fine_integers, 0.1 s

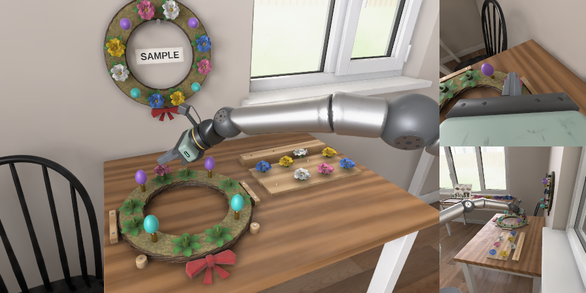R 929 143 88, 79 24 -56, 33 -94 7, 0. Base. Camera 483 645 454, 42 -79 -45, -88 -47 0
92926,14275,8751,-26473,-5102,-14223,0,0,0,0

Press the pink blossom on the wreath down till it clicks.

92928,14274,8350,-26472,-5103,-14225,19,-15,-13,0
